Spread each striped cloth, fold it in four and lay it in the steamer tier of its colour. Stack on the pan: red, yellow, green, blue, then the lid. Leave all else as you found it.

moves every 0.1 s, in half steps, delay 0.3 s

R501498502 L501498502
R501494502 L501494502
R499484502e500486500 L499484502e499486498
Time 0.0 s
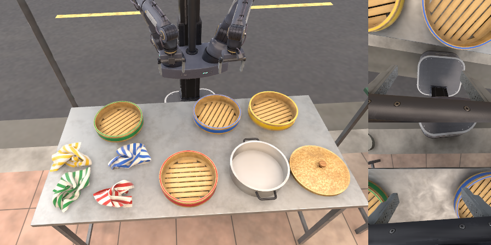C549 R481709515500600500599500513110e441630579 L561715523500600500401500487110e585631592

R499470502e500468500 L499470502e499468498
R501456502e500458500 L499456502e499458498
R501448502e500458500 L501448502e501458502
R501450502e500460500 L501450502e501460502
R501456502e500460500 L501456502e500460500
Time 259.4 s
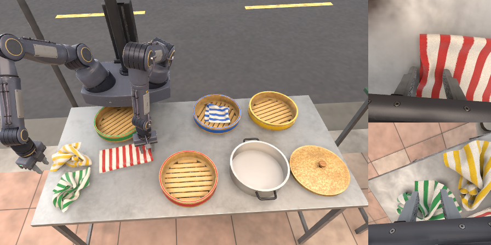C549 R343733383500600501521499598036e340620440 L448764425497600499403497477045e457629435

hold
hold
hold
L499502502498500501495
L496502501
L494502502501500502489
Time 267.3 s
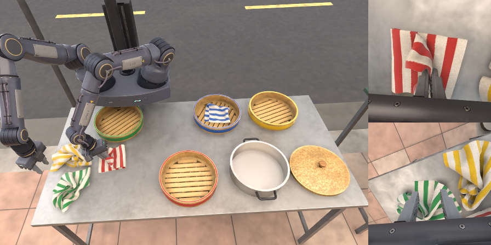C549 R343733383500600501521499598036e340620440 L400761412533594508408534478003e414647448

hold
L499496502500500500516
L492492500
L484488496
L480486497
L480484497501500502504
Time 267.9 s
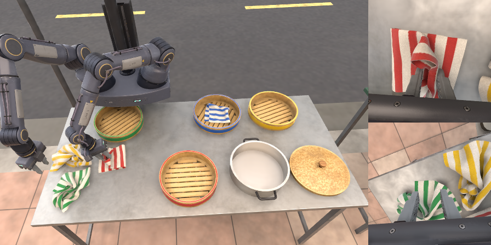C549 R343733383500600501521499598036e340620440 L399760412533594508409534478023e414647448

L485480498497500511500
L494478500495498524500
L501474502494498529500
L502472501492500529503
L507468502492502529500
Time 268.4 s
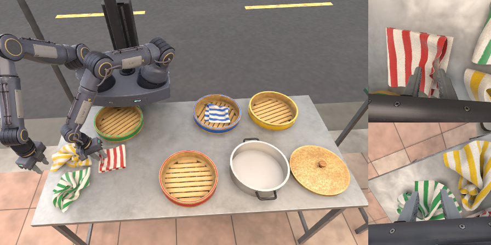C549 R343733383500600501521499598036e340620440 L395756411525597506406525477027e416642448

L514468504493500527500
L510480505497500518500
L505492503
L501498502
hold
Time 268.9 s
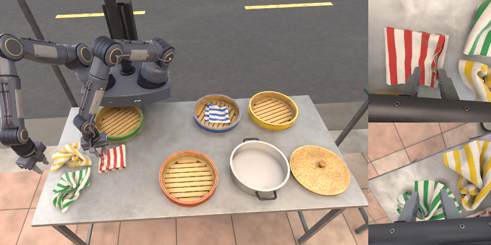C549 R343733383500600501521499598036e340620440 L396749412501600500403501477030e429628447

L506500505500500500505
L528508509
L551516512500500500510
L560518514
L560518514498498501508
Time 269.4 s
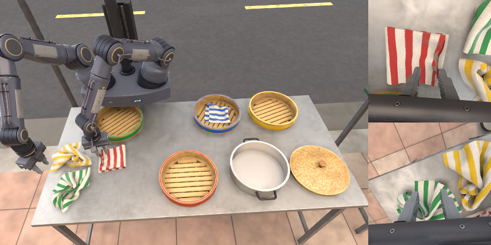C549 R343733383500600501521499598036e340620440 L399750412501600500403501477030e430628446

L558518514
L556516515500500500500
L536510510
L514502504
hold
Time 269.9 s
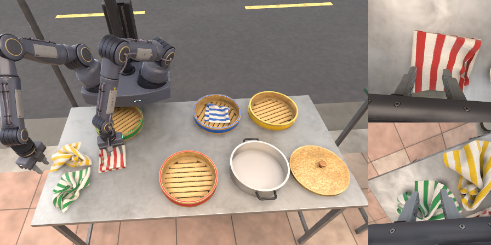C549 R343733383500600501521499598036e340620440 L414755416500600500403500476045e437626444

hold
L504510505500506506500
L506522507499510511500
L507526504498506509500
L503524503
L501520502
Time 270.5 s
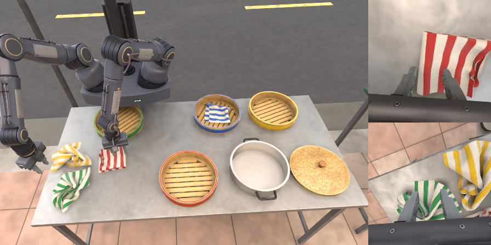C549 R343733383500600501521499598036e340620440 L417757417497600500402497479045e440628441

L501518502
L502510501
hold
hold
hold
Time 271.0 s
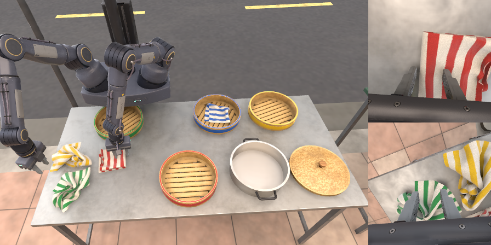C549 R343733383500600501521499598036e340620440 L417763417495600500402495481045e440632439

L501500502
L501502502
L501504502
L501504502
L501504502
L502504501
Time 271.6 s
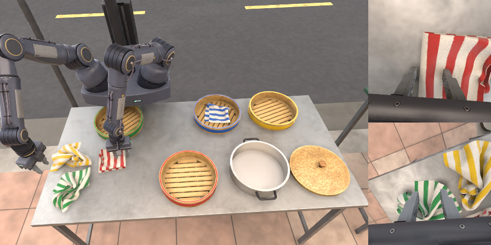C549 R343733383500600501521499598036e340620440 L417764417495600499402495481045e440632438

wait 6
L501504502500502500495
L498502501
L496502499500500500490
L494502502
L494502502499500502485
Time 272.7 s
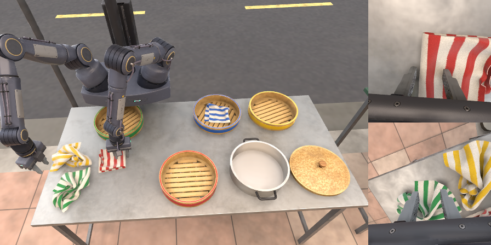C549 R343733383500600501521499598036e340620440 L417764417494600499402494481045e440633438

L497502503
L496502501501500502495
L494502502
L496504501500500500495
L494502502
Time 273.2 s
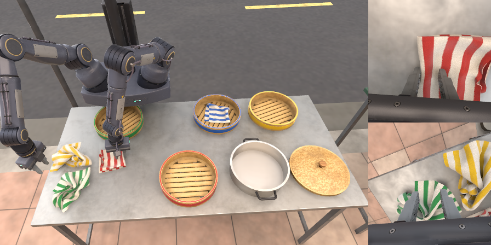C549 R343733383500600501521499598036e340620440 L415764416493600499402493481025e440633438

L497502503500500500495
L494504502499500502500
L494502502499500502494
L494502502
L496504501500500500496
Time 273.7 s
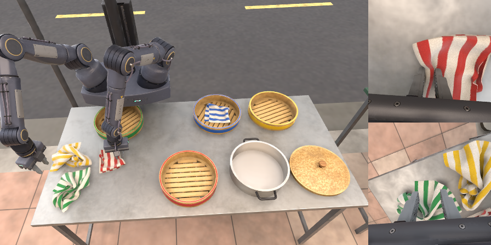C549 R343733383500600501521499598036e340620440 L413764416492600498402492481016e439633438

L496502501
L496504501500500500495
L497504503
hold
L501502504
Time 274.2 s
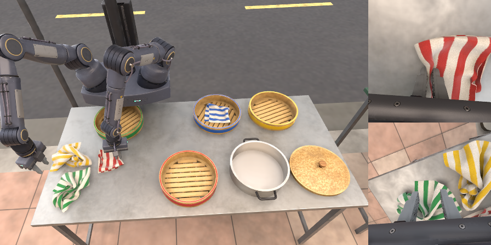C549 R343733383500600501521499598036e340620440 L412764416491600498402491481004e439633438

hold
L501504504501502502490
hold
L501504504500500500500
hold
hold
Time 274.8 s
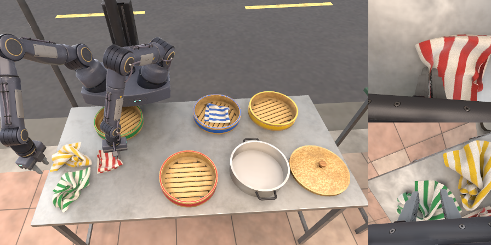C549 R343733383500600501521499598036e340620440 L412764416491600498402491481003e439633438

L492486500501500498500
L482474501503500495500
L479466500502500493500
L485462500502500493500
L489458499500500494500
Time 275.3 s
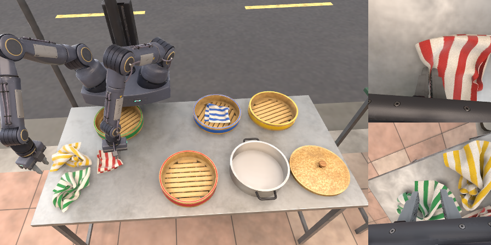C549 R343733383500600501521499598036e340620440 L410762415492600499402492481003e437632440

L494458500501500496500
L496456499503500495500
L499454498502500493500
L503450497
L507442496
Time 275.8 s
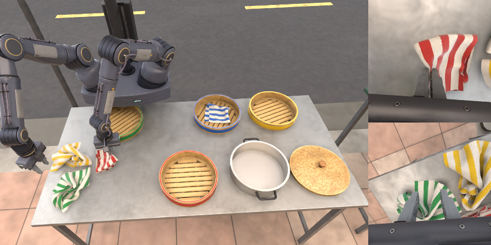C549 R343733383500600501521499598036e340620440 L406752415498600500402498481003e435625445

L513438494
L516432491
L520436490
L522440489
L523452487
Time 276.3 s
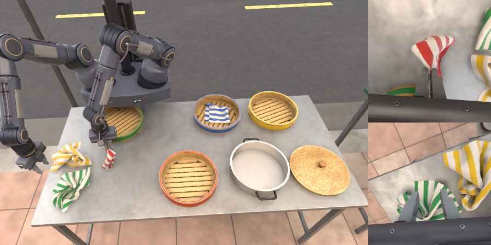C549 R343733383500600501521499598036e340620440 L408736413500600501402500481003e440615451

L525466486
L527482486
L529490485500502500500
L531494485
L535494486
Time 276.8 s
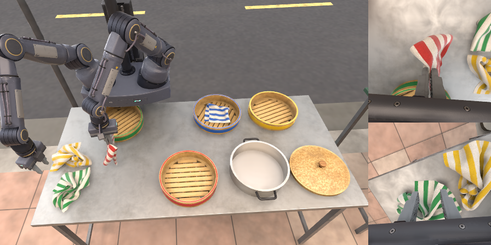C549 R343733383500600501521499598036e340620440 L414723409500600501402500481003e448610453

L539492484
L541494484500502500500
L543496483
L549494482
L553494481500502500500
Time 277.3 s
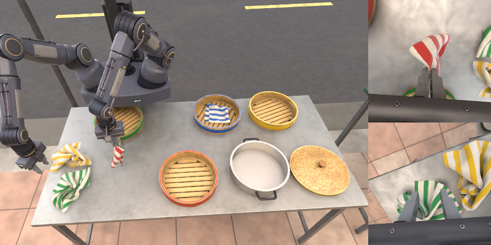C549 R343733383500600501521499598036e340620440 L423722404500600501402500482003e454609452

L553496481
L557496479
L560496478498502499500
L563496480
L565496479500502500500
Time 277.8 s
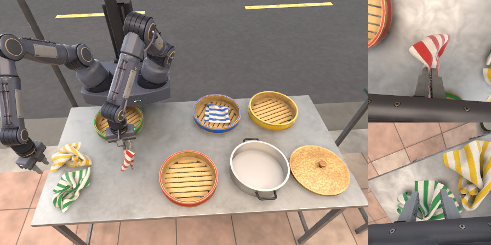C549 R343733383500600501521499598036e340620440 L436721399500600501401500484003e463609450

L569496478
L570496476
L572498475
L574498476499502498500
L580498475
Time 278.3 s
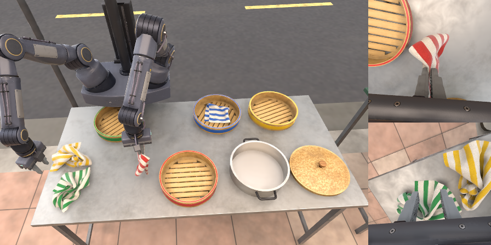C549 R343733383500600501521499598036e340620440 L452720393500600501401500485003e471610449

L580498473500502500500
L583498472
L578498475
L548498486
L516498497
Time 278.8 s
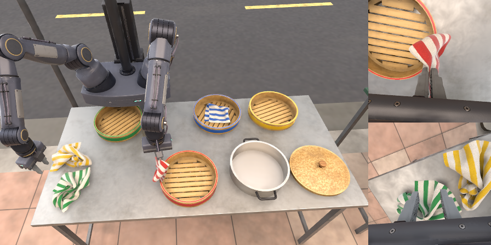C549 R343733383500600501521499598036e340620440 L476720384500600501401501487003e483615446

L501498502
hold
hold
hold
hold
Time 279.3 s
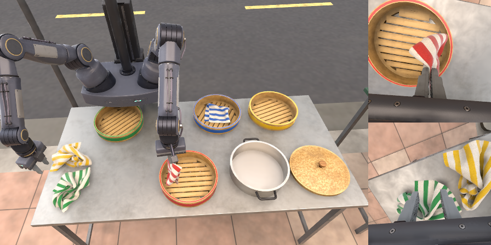C549 R343733383500600501521499598036e340620440 L484720381501600501401501487003e486616445

hold
hold
hold
hold
hold
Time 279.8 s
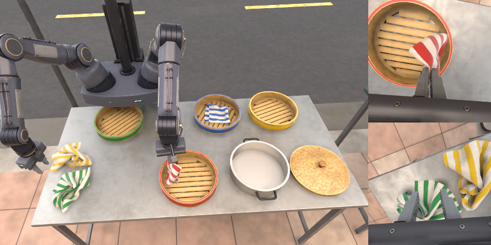C549 R343733383500600501521499598036e340620440 L484720381501600501401501487003e486616445

hold
hold
hold
hold
hold
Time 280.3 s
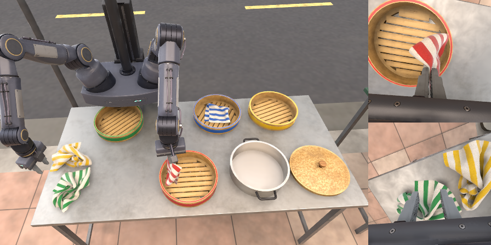C549 R343733383500600501521499598036e340620440 L484720381501600501401501487003e486616445

hold
hold
L501498502500502500500
hold
hold
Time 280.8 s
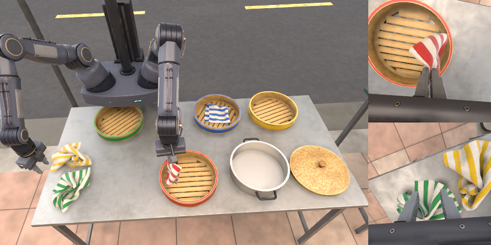C549 R343733383500600501521499598036e340620440 L484720381501600501401501487003e486616445

hold
hold
hold
hold
hold
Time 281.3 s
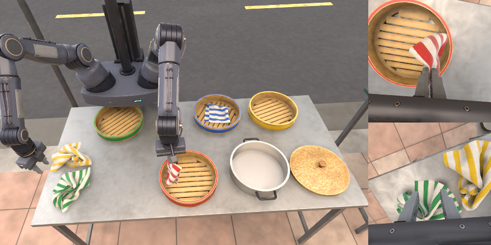C549 R343733383500600501521499598036e340620440 L484720381501600501401501487003e486616445

hold
hold
hold
hold
L501502502
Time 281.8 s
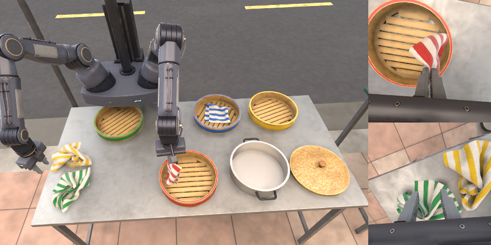C549 R343733383500600501521499598036e340620440 L484720381501600501401501487003e486616445

L501518502498500501500
L501536502
L502542501
L505538503
L505530503
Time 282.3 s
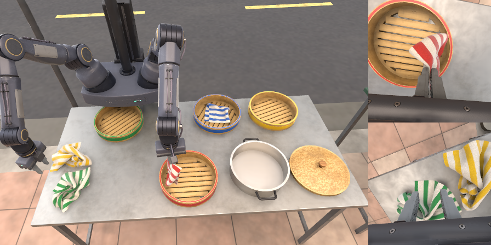C549 R343733383500600501521499598036e340620440 L484723381500600500401500487003e486618444

L505526503499502502500
L507520504
L512516505499500504500
L516512504500500506500
L522512504500500506500
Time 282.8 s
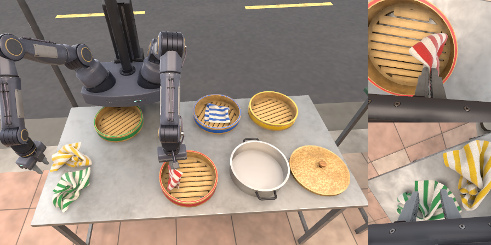C549 R343733383500600501521499598036e340620440 L485732381500600500401500488003e487622441

L524512505499500504500
L524512505497500505500
L524512503498500507500
L524514503498500509500
L526520505498500509500
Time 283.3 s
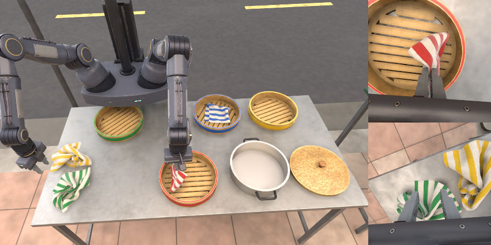C549 R343733383500600501521499598036e340620440 L491736382495600500401495488003e494625441

L524522505498500509500
L524522505500500506500
L526522505500500506500
L524522505498500509500
L524522505498500509500
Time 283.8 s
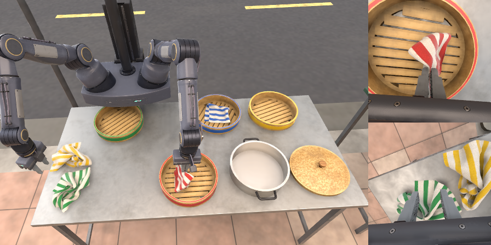C549 R343733383500600501521499598036e340620440 L497742383487599498402487488003e502630441

L522522504498500509500
L520522505498500509500
L520520505498500507500
L518520505498500507500
L518520503500500506500
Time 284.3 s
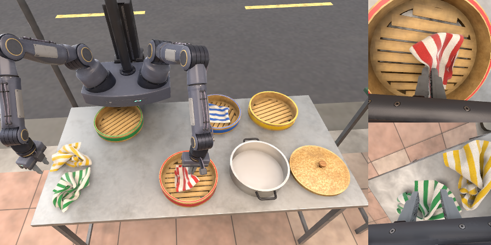C549 R343733383500600501521499598036e340620440 L504748384479598498403479488003e510637442

L518520503500500506500
L514520504499500504500
L514520504497500505500
L514520504498500507500
L511518503500500506500
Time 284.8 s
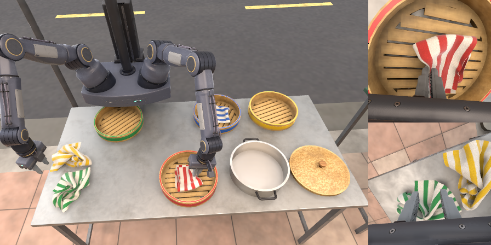C549 R343733383499600501521499598036e340620440 L508754384473596497404473488003e515643442

L507510502
hold
L501498502
hold
L501498502500500500510
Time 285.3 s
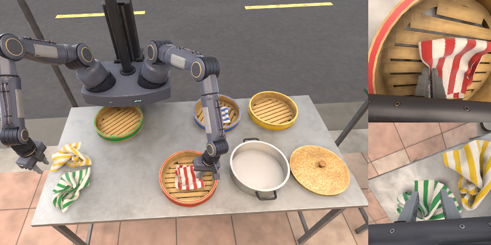C549 R343733383499600501521499598036e340620440 L512759385469595496406469488003e519649443

L499498502500500500509
L499496502498498501521
L501494502
L501494502500498500519
L504492501
L511490503500500500518
L518488505
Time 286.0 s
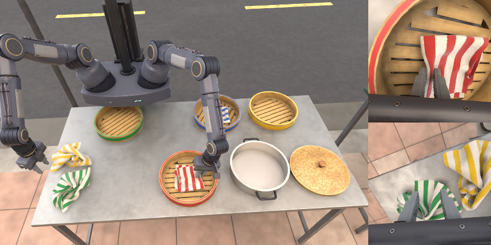C549 R343733383499600501521499598036e340620440 L512758385469595496406469487013e519648443

L520484505500500500503
L518482503
L514480504499500498500
L507474504500500492500
L502470506502500485503
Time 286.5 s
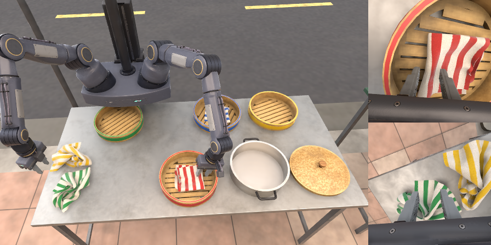C549 R343733383499600501521499598036e340620440 L516755385469595496406469487034e520646445

L498462509503500480500
L497456511504500478500
L493448512504500478500
L487442514502500479503
L484436515503500480500
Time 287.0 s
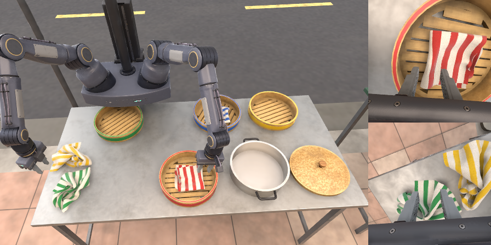C549 R343733383499600501521499598036e340620440 L517746387483598497402483487037e514635445

L482436516503500482500
L489460512503500489500
hold
hold
hold
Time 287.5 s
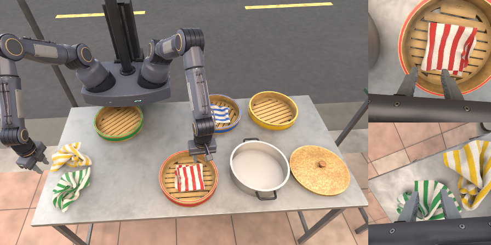C549 R343733383500600501521499598036e340620440 L514731390499600499401499487040e503621448

hold
hold
L498498501
hold
hold
L499498502
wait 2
R503508495499502498500 L486494510503490510500
R505516488499504498500 L472488519506480521500
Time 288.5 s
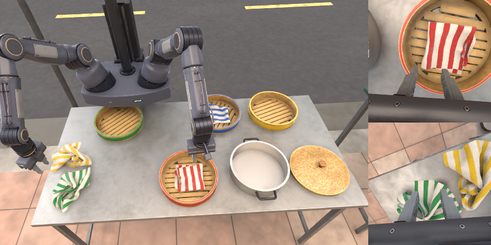C549 R343733383499600501521499598036e340620440 L513731390499600500401499487040e502621448

R506520486500506500500 L469484522509478524500
R509518487 L469484522509478524497
R507518488500504500500 L468486520510476526500
R504516486500506500497 L468488520510476526500
R505518488500506500500 L468488520507476525500
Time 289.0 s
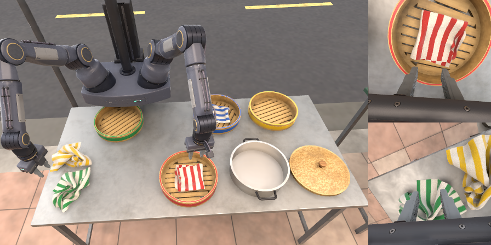C549 R345737380500600501524499597036e341624436 L507728394482598505406484470040e506620451

R507516488 L468486520508476527500
R505516490500504500500 L470486519510478526500
R505516490500506500500 L468488518510478526500
R504516491 L468488518509476524500
R504514491498504501500 L468488520509476524500
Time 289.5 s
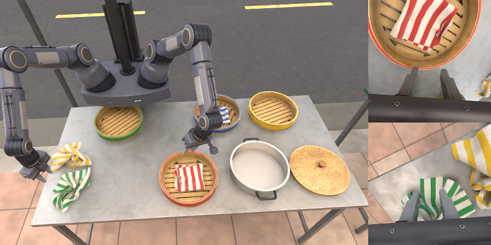C549 R346742376500600502529498596033e342629432 L498725399457590506421466448037e512621454

R505514494499506498500 L470490517509478524500
R505512494499506498500 L470492517510476526497
R503512495500504500500 L470492517508476527500
R501512498500504500500 L471492517507476525500
R501512498500504500500 L471490517509476524500
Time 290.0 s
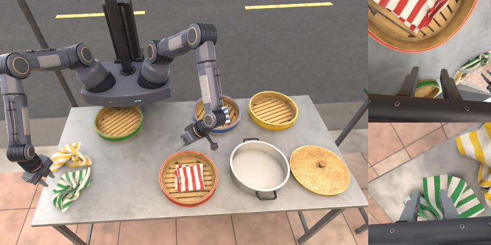C549 R347747374501600501534498594033e343633429 L489723403436577501445456429037e517622457

R499512498500504500500 L471492517509478524500
R501512502 L470494517510478526500
R501510502 L471494515509476524500
R501510502 L473494514507476525500
R499510502 L473496516507478525500
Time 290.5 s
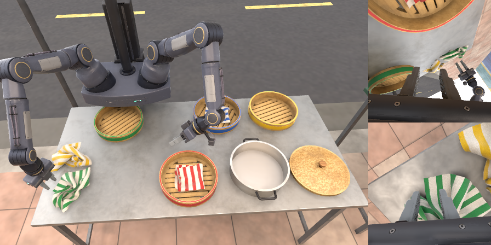C549 R348750373501600502537498593033e344636428 L481721407420560491474453416034e522624461

R498510501 L471496517510476526500
R500510500 L473496514510476526500
R501510502 L473496514509476524500
R499508502 L473496516507478525500
R499508502 L473498516510478526500
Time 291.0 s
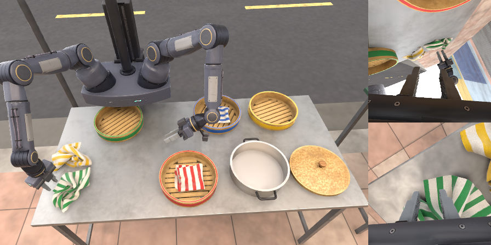C549 R348754373501600502537498593033e344638426 L474720411412541476505458409034e529628465

R499508502 L475500514509476524500
R501508502 L477500513509476524500
R501508502 L477498515507476525500
R500508500 L477500515507476525500
R498506501 L477502515509478524500e530552516
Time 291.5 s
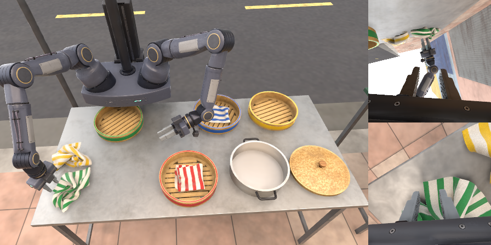C549 R348756373501600502537498593033e344640426 L467720414412522459534471411034e536636468

R499506502 L477504515509478524500
R501506502 L477502515510476526500
R501506502 L477504513509476524500
R500504500 L479506512509478522500
L488502510504486515500
